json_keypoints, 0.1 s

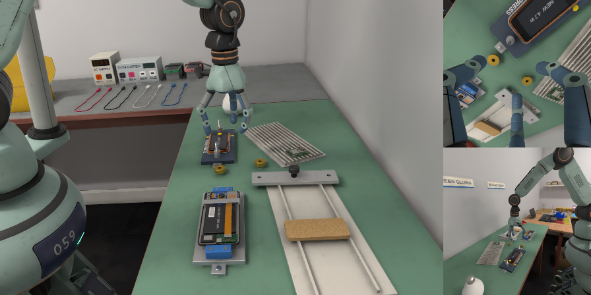R 352 295 110, -1 1 -100, 86 51 0, 70, tips 0 -55 147, 32 20 149, -32 19 147. Base. Camera 531 -441 430, -24 86 -45, 97 23 -8
{"arm": {"points": [353.0, 293.5, 229.8, 312.8, 271.7, 109.9, 390.8, 317.5, 109.6], "thumb": [0.0, -54.9, 147.0], "index": [31.8, 20.1, 149.0], "middle": [-32.1, 18.6, 147.0]}, "base": [0.0, 0.0, 0.000]}

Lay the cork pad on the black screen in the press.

{"arm": {"points": [392.3, 249.1, 233.8, 359.4, 218.3, 113.8, 424.2, 280.8, 113.8], "thumb": [0.0, -54.7, 147.0], "index": [31.6, 20.2, 149.0], "middle": [-31.9, 18.3, 147.0]}, "base": [-0.2, -0.1, 0.000]}
